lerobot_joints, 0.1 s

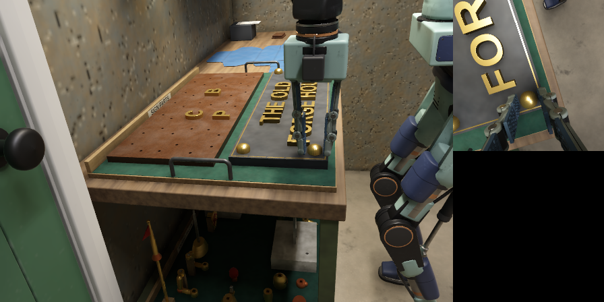R joints -57 48 1 83 -2 49 -28, 340 483 903, 0 -1 -100, -100 6 0, 31. Torso joints 396. Base. Camera 318 1087 1202, 26 -85 -46, -96 -25 -9
{"j1.pos": -56.6, "j2.pos": 47.7, "j3.pos": 1.2, "j4.pos": 83.4, "j5.pos": -1.6, "j6.pos": 49.1, "j7.pos": -28.0, "grip.pos": 22, "t1.pos": 396.2, "forward.pos": 0.0, "left.pos": 0.0, "turn_left.pos": 0.0}

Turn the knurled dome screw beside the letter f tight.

{"j1.pos": -52.1, "j2.pos": 47.9, "j3.pos": 8.2, "j4.pos": 83.6, "j5.pos": -8.5, "j6.pos": 49.1, "j7.pos": -50.8, "grip.pos": 22, "t1.pos": 396.2, "forward.pos": 0.0, "left.pos": 0.1, "turn_left.pos": 0.0}
